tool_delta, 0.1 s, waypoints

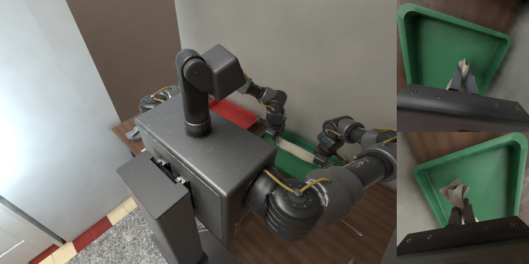R 514 856 627, 18 97 16, -71 24 -66, 7. L 344 855 811, 18 97 16, 71 -24 66, 9. Base. Camera 1755, -6 68 73, 100 9 0

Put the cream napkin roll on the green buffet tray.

R500474511503500500499 L500525511497500500499 B501500500
